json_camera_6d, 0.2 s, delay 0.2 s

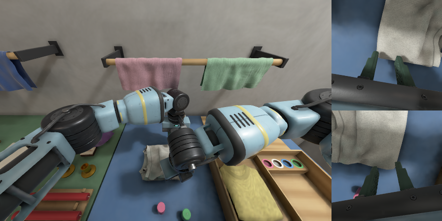R 41 224 404, -1 67 74, 92 -28 26, 34. L 41 142 510, 0 88 47, -100 0 -1, 34. Base. Head 0 38. Camera 487, 0 -79 -61
{"right": {"position": [0.041, 0.224, 0.404], "rotation": [-0.384, -0.690, 0.613, 0.923, -0.280, 0.263], "gripper": 0.034}, "left": {"position": [0.041, 0.142, 0.510], "rotation": [0.006, 0.473, -0.881, -1.000, 0.000, -0.007], "gripper": 0.034}, "base": [0.000, 0.000, 0.000], "head": [0.001, 0.661]}

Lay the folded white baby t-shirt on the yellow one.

{"right": {"position": [0.044, 0.233, 0.415], "rotation": [-0.085, -0.745, 0.662, 0.996, -0.056, 0.064], "gripper": 0.034}, "left": {"position": [0.043, 0.153, 0.519], "rotation": [0.007, 0.473, -0.881, -1.000, 0.001, -0.008], "gripper": 0.034}, "base": [0.000, 0.000, 0.000], "head": [0.001, 0.663]}
